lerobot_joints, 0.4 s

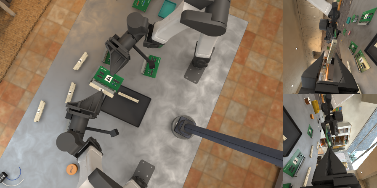R joints 16 9 146 -65 30 87, 340 -44 164, 24 97 0, -5 1 100, 1. L joints 15 11 146 -72 27 92, 338 48 171, 21 -98 3, 4 -2 -100, 32. Camera 164 73 866, 7 -14 -99, -88 -47 0
{"right_j1.pos": 16.0, "right_j2.pos": 9.4, "right_j3.pos": 146.2, "right_j4.pos": -65.3, "right_j5.pos": 29.9, "right_j6.pos": 87.0, "right_grip.pos": 1, "left_j1.pos": 14.9, "left_j2.pos": 11.3, "left_j3.pos": 146.0, "left_j4.pos": -71.5, "left_j5.pos": 27.1, "left_j6.pos": 91.6, "left_grip.pos": 43}

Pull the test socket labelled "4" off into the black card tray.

{"right_j1.pos": 16.0, "right_j2.pos": 9.4, "right_j3.pos": 146.2, "right_j4.pos": -65.3, "right_j5.pos": 29.9, "right_j6.pos": 87.0, "right_grip.pos": 0, "left_j1.pos": 15.9, "left_j2.pos": 13.1, "left_j3.pos": 146.1, "left_j4.pos": -74.7, "left_j5.pos": 27.7, "left_j6.pos": 93.0, "left_grip.pos": 43}
